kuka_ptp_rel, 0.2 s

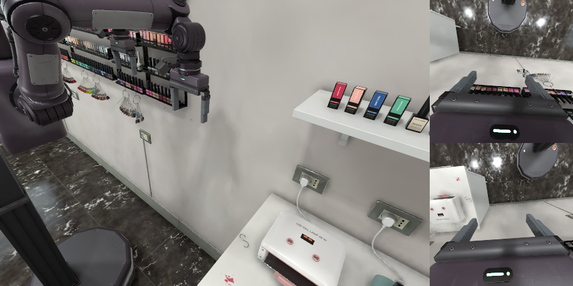R joints 6 145 -12 93 -83 54 87, 347 -519 424, 0 0 -100, 0 100 0, 110. L joints 150 -4 -119 78 -77 65 163, 442 -41 442, 0 0 -100, 0 100 0, 110. Torso joints 799. Camera -88 -946 709, 68 50 -54, 62 -78 6

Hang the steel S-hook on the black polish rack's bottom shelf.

R: PTP_REL {A1 -0.15, A2 -0.05, A3 0.03, A4 -0.12, A5 0.08, A6 -0.03, A7 0.02}
L: PTP_REL {A1 -0.26, A2 0.04, A3 0.10, A4 -0.12, A5 -0.27, A6 -0.25, A7 -0.23}
SET_torso({t1 -17.0})
